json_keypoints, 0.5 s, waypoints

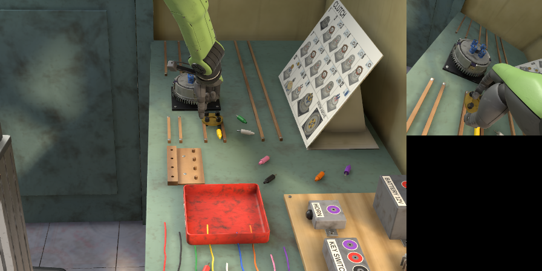R 196 -554 61, -3 2 -100, 99 -12 -3, 18, tips 15 24 125, 15 71 126, 6 44 74, -10 40 66. Base. Camera -1152 -597 814, 85 3 -53, 5 -100 3
{"arm": {"points": [199.7, -556.7, 180.7, 177.5, -551.4, 61.4, 215.2, -556.1, 60.2], "thumb": [14.9, 24.3, 124.7], "index": [15.1, 71.1, 125.8], "middle": [6.0, 43.5, 74.2], "ring": [-9.7, 40.2, 65.7]}, "base": [0.0, 0.0, 0.000]}

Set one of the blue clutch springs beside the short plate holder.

{"arm": {"points": [282.7, -521.7, 215.8, 278.9, -521.0, 95.5, 293.6, -534.6, 96.6], "thumb": [15.5, 31.4, 123.0], "index": [15.6, 61.1, 124.1], "middle": [5.6, 43.5, 73.7], "ring": [-10.7, 40.2, 65.8]}}
